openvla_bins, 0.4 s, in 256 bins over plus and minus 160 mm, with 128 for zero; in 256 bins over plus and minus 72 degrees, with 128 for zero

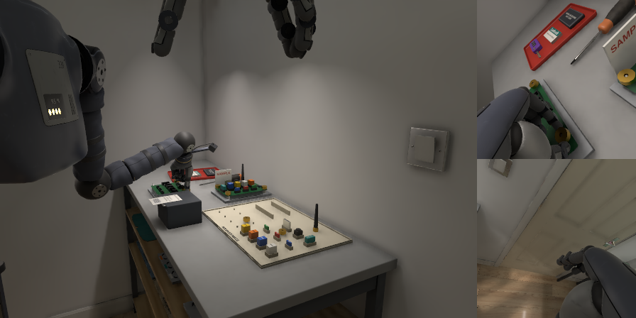R -8 -103 288, 0 98 22, 100 -2 6, 96, tips 15 -12 123, 21 106 124, 4 106 125, -13 107 122, -28 104 102. L -196 111 1230, 0 98 21, 28 20 -94, 8, tips 15 -30 124, 16 -61 125, 6 -44 70, -10 -40 62, -21 -40 56. Base. Camera 414, 0 -98 -21

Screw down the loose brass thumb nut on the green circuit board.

128 128 128 128 128 128 255 128 128 128 128 128 128 128 128 128 128 128 128 128 128 128 129 128 128 128 211 146 0 128 128 128 128 129 128 128 128 126 128 128 127 127 128 126 128 128 128
